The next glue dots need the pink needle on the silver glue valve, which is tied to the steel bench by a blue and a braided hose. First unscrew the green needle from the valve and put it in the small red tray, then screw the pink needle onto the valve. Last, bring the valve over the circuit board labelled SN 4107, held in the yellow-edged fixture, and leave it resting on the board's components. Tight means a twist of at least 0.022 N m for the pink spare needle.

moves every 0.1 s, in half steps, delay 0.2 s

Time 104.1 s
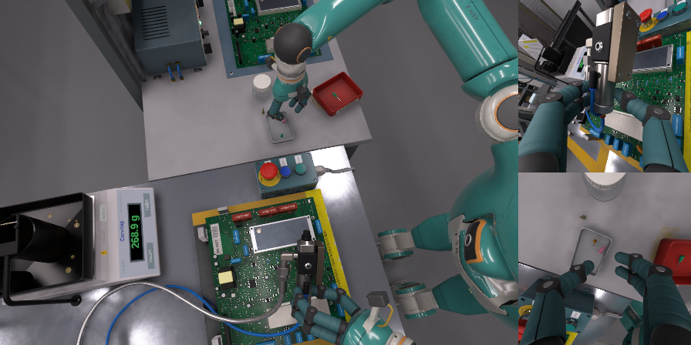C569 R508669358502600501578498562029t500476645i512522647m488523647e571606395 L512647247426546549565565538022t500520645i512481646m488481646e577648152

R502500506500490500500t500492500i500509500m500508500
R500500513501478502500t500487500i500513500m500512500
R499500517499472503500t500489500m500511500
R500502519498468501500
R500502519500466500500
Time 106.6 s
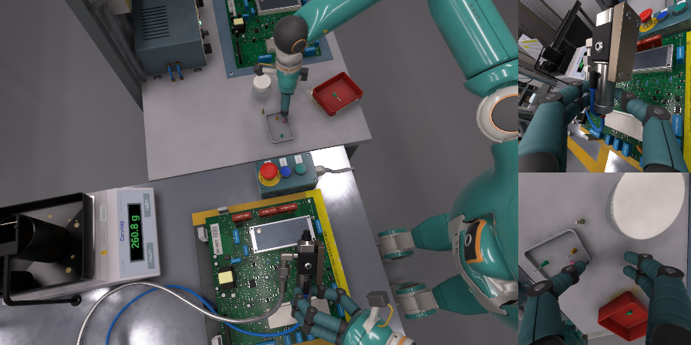C569 R507678371500600500513500599054t500464645i512535647m488535647e575604397 L512647247426546549565565538022t500520645i512481646m488481646e577648152

R500502494
R499500490
R501500489
R501500489
R499500490
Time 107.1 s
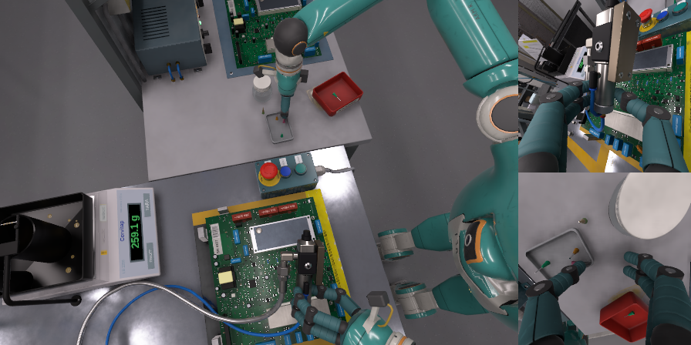C569 R507678370500600500513500599054t500464645i512535647m488535647e575605396 L512647247426546549565565538022t500520645i512481646m488481646e577648152

R499500490
R499500490t500499500
R501500489
hold
R501500497
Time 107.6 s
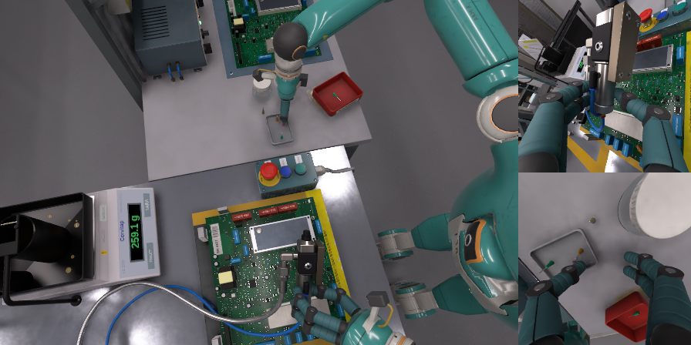C569 R507678367500600500513500599054t500464645i512535647m488535647e573606396 L512647247426546549565565538022t500520645i512481646m488481646e577648152

hold
hold
R500500500
hold
hold
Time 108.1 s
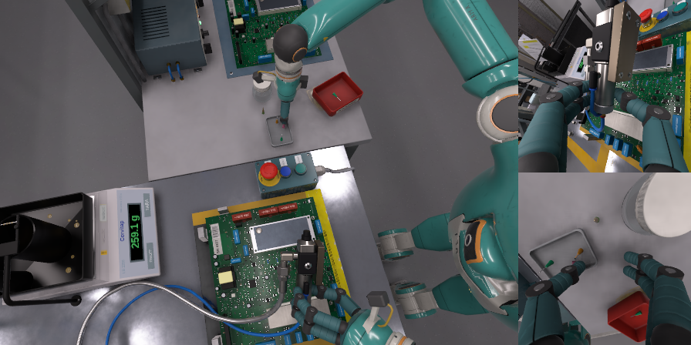C569 R507678366500600500513500599054t500463645i512535647m488535647e573606396 L512647247426546549565565538022t500520645i512481646m488481646e577648152

hold
hold
R499500498
R500498494
R499498492
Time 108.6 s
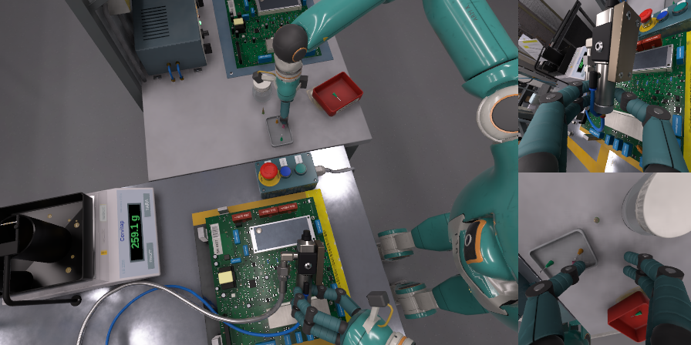C569 R507678366500600500513500599054t500463645i512535647m488535647e573606396 L512647247426546549565565538022t500520645i512481646m488481646e577648152

R499500492
R500500494
R500500494
hold
R499500498
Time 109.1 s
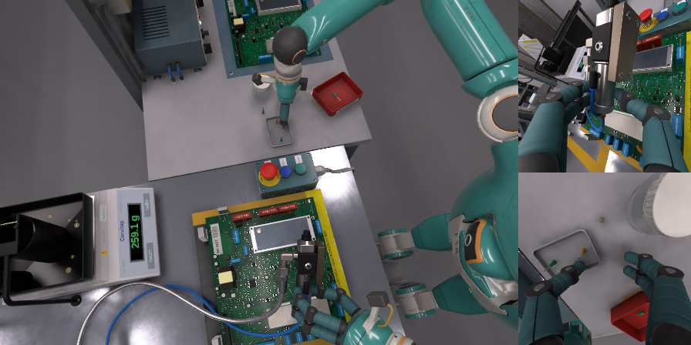C569 R507678365500600500513500599054t500463645i512535647m488535647e572607396 L512647247426546549565565538022t500520645i512481646m488481646e577648152

hold
hold
hold
hold
R501500496
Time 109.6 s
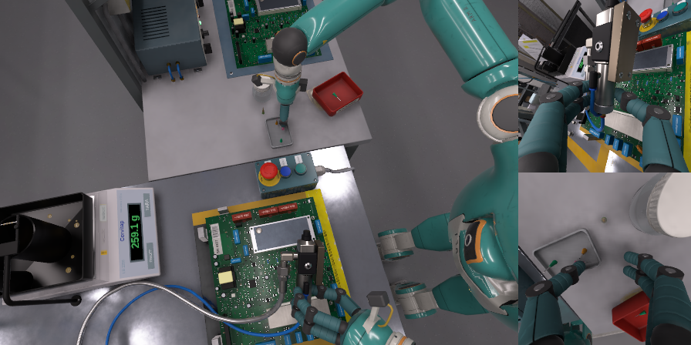C569 R506678364500600500513500599054t500463645i512535647m488535647e572607396 L512647247426546549565565538022t500520645i512481646m488481646e577648152

R499500492
R499500492
R499500492
R499500492
R501500491
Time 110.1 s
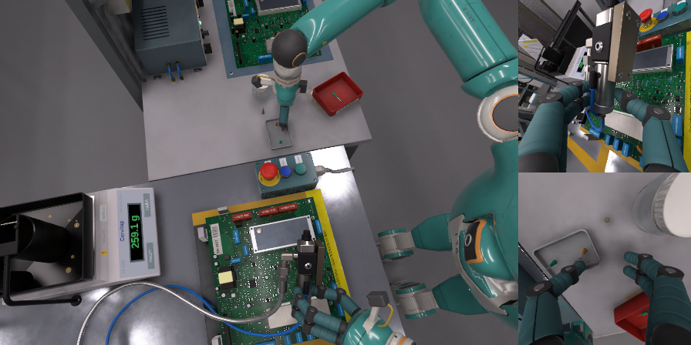C569 R506678363500600500513500599054t500463645i512535647m488535647e571607396 L512647247426546549565565538022t500520645i512481646m488481646e577648152

R501500491
R499500492
R498500494
hold
Rt500500501
